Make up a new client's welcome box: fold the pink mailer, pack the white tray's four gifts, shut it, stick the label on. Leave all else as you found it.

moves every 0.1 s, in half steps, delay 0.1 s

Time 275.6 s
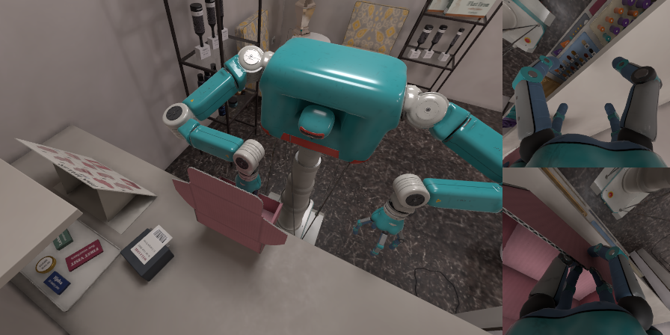C552 R499672352499600499589501455000t500497623i511500622m500504623r493500624e443627397 L601678317490597477591500458096t500554623i555500623m500445623r445500623e678615324

hold
hold
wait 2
B500500504
B499500512
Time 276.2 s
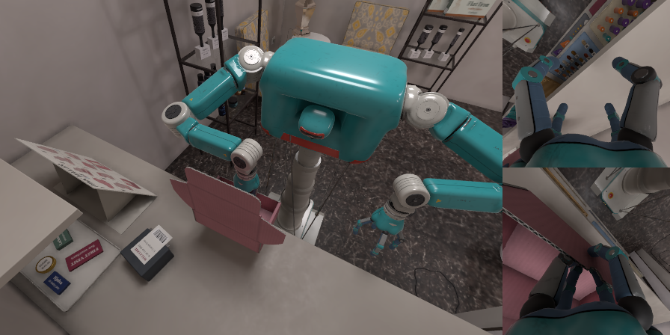C552 R498671352499600500589501455000t500497623i511500622m500504623r493500624e442626397 L601678317490597477591500458096t500554623i555500623m500445623r445500623e678615324

B498500523
R504496503 B497501533
L503498503 B496502541
L503498501 B495503548
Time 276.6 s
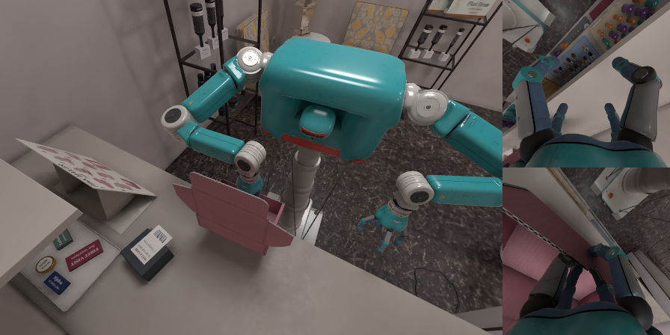C552 R502671350499600500592501460000t500497623i511500622m500504623r493500624e443626392 L606678320491597477593500463096t500554623i555500623m500445623r445500623e683615331

B494504556
R502498499 B494505565
L501498502 B494507571
B493508578
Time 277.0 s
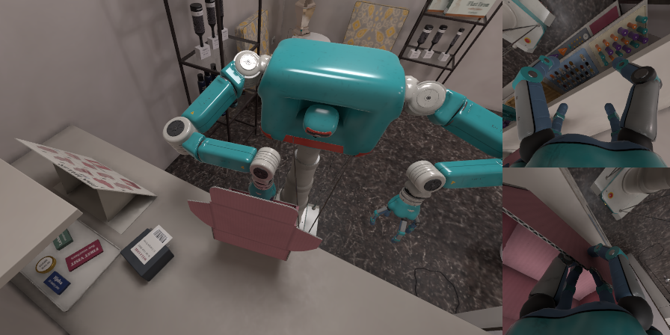C552 R513671343499600499596501474000t500497623i511500622m500504623r493500624e449626376 L620678329494597476597500477096t500554623i555500623m500445623r445500623e694615352

L502498500500498500500 B492510583
B492512589
B493514593
R502498500 B494516597
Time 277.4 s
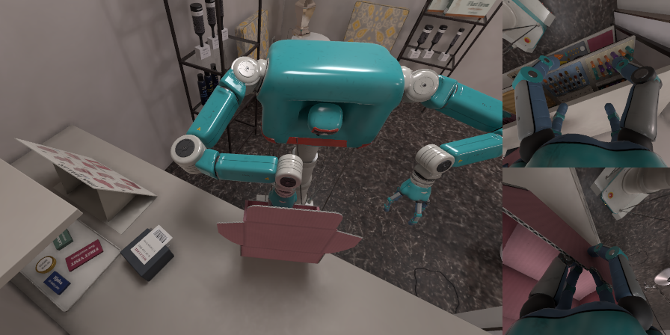C552 R529672338499600499600501494000t500497623i511500622m500504623r493500624e459626357 L637678345500597475600500498096t500554623i555500623m500445623r445500623e705615383

B495518600
L500498502 B496520596
B496522590
L500498500 B496525586
